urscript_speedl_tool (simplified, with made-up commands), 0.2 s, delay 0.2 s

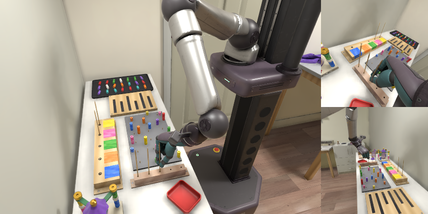R -6 537 436, -26 94 -22, -64 0 77, 0, tips 15 39 125, 17 53 126, 7 44 68, -10 41 61, -22 41 55. Base. Camera 611, -1 59 81, 100 1 0

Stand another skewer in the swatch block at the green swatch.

speedl(in_tool([0.013, 0.000, -0.035, 0.00, 0.00, 0.00]), a=5)
rq_move(255)
set_thumb([0.000, 0.000, 0.000])
set_index([0.000, 0.000, 0.000])
set_middle([0.000, 0.000, 0.000])
set_ring([0.000, 0.000, 0.000])
set_little([0.000, 0.000, 0.000])
set_base([0.000, 0.000, 0.00])
